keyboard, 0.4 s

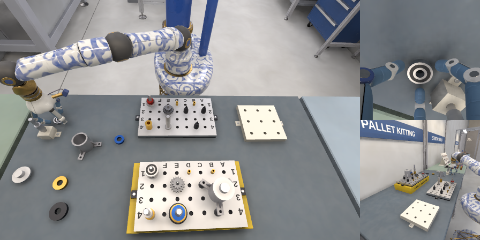R -490 642 395, 0 100 1, 1 1 -100, 54, tips 0 -35 146, 30 17 146, -31 18 147. Base. Camera 1525, 4 85 53, 100 -5 0

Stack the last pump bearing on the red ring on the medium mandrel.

> f6 x3 thumb 0 2 0 index -2 -2 0 middle 2 -1 0
